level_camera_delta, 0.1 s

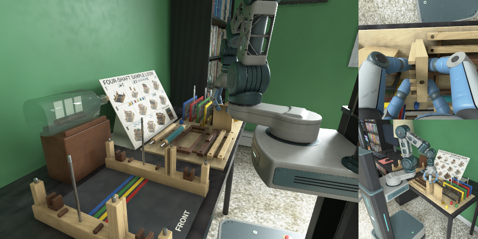R 215 256 910, 0 100 0, -94 0 -34, 39, tips 0 -28 155, 28 0 156, 0 30 156, -28 0 155. Base. Camera 388, 1 33 94, 100 -2 0

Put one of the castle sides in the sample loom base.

R499468498500500500485t500531482i455500468m500453466r544500469 B500500500
